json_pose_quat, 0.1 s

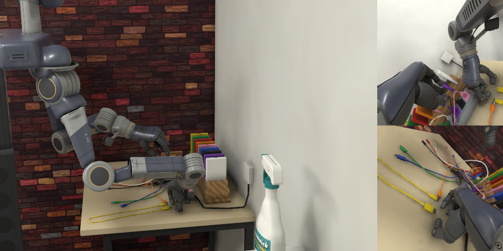R 449 -207 -2, -1 8 -100, -3 100 9, 13, tips 17 27 107, 17 67 108, 6 43 74, -10 40 66, -21 39 59. L 432 -131 172, 54 -3 -84, -66 59 -45, 10, tips 15 -29 125, 15 -64 126, 7 -44 74, -10 -41 66, -21 -39 60. Base. Camera -71 -1752 739, 34 91 -26, 94 -35 -1
{"right": {"position": [0.449, -0.207, -0.002], "rotation": [0.003, 0.017, -0.999, -0.043], "gripper": 0.013, "thumb": [0.017, 0.027, 0.107], "index": [0.017, 0.067, 0.108], "middle": [0.006, 0.043, 0.074], "ring": [-0.010, 0.040, 0.066], "little": [-0.021, 0.039, 0.059]}, "left": {"position": [0.432, -0.131, 0.172], "rotation": [0.246, -0.428, 0.858, -0.142], "gripper": 0.010, "thumb": [0.015, -0.029, 0.125], "index": [0.015, -0.064, 0.126], "middle": [0.007, -0.044, 0.074], "ring": [-0.010, -0.041, 0.066], "little": [-0.021, -0.039, 0.060]}, "base": [0.000, 0.000, 0.000]}

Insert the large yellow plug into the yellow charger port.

{"right": {"position": [0.437, -0.208, -0.003], "rotation": [0.002, 0.017, -0.999, -0.042], "gripper": 0.014, "middle": [0.006, 0.044, 0.074]}, "left": {"thumb": [0.015, -0.029, 0.124], "index": [0.015, -0.065, 0.126], "middle": [0.006, -0.044, 0.074]}}
